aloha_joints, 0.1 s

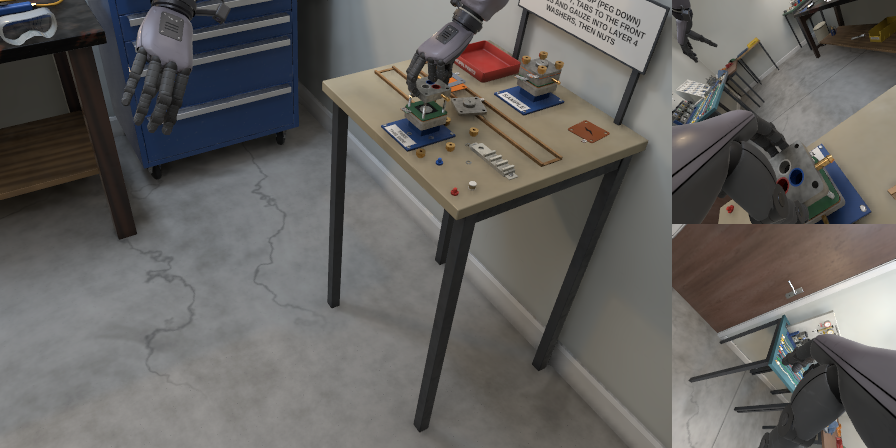R joints -17 26 135 159 94 -157, 339 -368 291, -13 -48 -87, 90 -42 10, 96, tips 15 -12 123, 26 105 124, 5 106 125, -16 106 122, -40 102 103. L joints 8 11 83 47 -101 -103, 381 252 117, -1 -1 -100, 26 97 -1, 64, tips 14 -6 125, 24 -85 125, 5 -86 125, -12 -43 55, -28 -40 51. Torso joints 734. Base. Camera 1108 -761 797, -52 53 -66, 70 72 3
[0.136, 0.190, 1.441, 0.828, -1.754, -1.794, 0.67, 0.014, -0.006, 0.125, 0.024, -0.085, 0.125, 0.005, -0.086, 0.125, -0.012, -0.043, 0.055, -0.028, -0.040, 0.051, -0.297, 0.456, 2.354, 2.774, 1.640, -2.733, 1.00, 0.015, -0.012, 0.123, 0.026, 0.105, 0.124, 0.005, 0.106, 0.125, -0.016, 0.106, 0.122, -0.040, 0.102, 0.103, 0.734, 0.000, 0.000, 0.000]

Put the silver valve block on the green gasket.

[0.140, 0.192, 1.429, 0.835, -1.751, -1.792, 0.51, 0.017, -0.036, 0.121, 0.023, -0.068, 0.124, 0.005, -0.072, 0.123, -0.012, -0.043, 0.055, -0.027, -0.040, 0.051, -0.297, 0.456, 2.354, 2.774, 1.640, -2.733, 1.00, 0.015, -0.012, 0.123, 0.026, 0.105, 0.124, 0.005, 0.106, 0.125, -0.016, 0.106, 0.122, -0.040, 0.102, 0.103, 0.734, 0.000, 0.000, 0.000]
